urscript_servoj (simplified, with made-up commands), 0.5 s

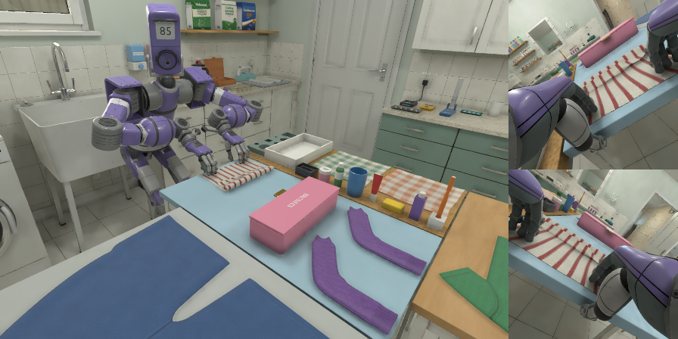R joints 118 44 -101 137 17 -90 100, 505 -87 5, 33 2 -94, 94 -3 33, 42, tips 15 18 124, 21 74 125, 4 77 125, -12 74 122. L joints 101 42 -81 134 16 -90 84, 511 64 6, 30 -5 -95, -95 3 -30, 46, tips 15 -16 125, 21 -76 125, 4 -79 126, -13 -77 121. Torso joints 270. Base. Camera 1329 -759 542, -59 68 -45, 75 66 3
right: servoj([2.0528, 0.7683, -1.7629, 2.3829, 0.3027, -1.5643, 1.7533])
right: rq_move(143)
right: set_thumb([0.015, 0.018, 0.124])
right: set_index([0.021, 0.074, 0.125])
right: set_middle([0.004, 0.077, 0.125])
right: set_ring([-0.012, 0.074, 0.122])
left: servoj([1.7575, 0.7254, -1.4142, 2.3311, 0.2849, -1.5740, 1.4708])
left: rq_move(132)
left: set_thumb([0.015, -0.016, 0.125])
left: set_index([0.021, -0.076, 0.125])
left: set_middle([0.004, -0.079, 0.126])
left: set_ring([-0.013, -0.077, 0.121])
set_torso([0.270])
set_base([0.000, 0.000, 0.0000])

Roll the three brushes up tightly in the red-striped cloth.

right: servoj([2.0121, 0.7501, -1.8611, 2.4390, 0.0556, -1.6615, 1.8225])
right: rq_move(181)
right: set_thumb([0.015, 0.026, 0.124])
right: set_index([0.021, 0.067, 0.125])
right: set_middle([0.004, 0.069, 0.125])
right: set_ring([-0.012, 0.064, 0.122])
left: servoj([1.7076, 0.7349, -1.4776, 2.3909, 0.0750, -1.6003, 1.5114])
left: rq_move(176)
left: set_thumb([0.015, -0.024, 0.125])
left: set_index([0.021, -0.066, 0.125])
left: set_middle([0.004, -0.068, 0.126])
left: set_ring([-0.013, -0.067, 0.121])
